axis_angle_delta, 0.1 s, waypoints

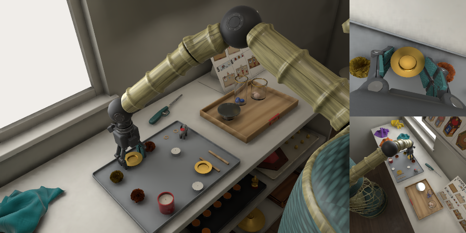R 824 70 21, 0 0 -100, 3 -100 0, 75. Base. Camera 3 439 876, 64 -46 -61, -63 -77 -8

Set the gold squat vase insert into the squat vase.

position: 0.0 0.0 1.8; rotation: 0.38 -0.03 -0.92 0.6; gripper: 7.0
base: 0.0 0.0 0.0
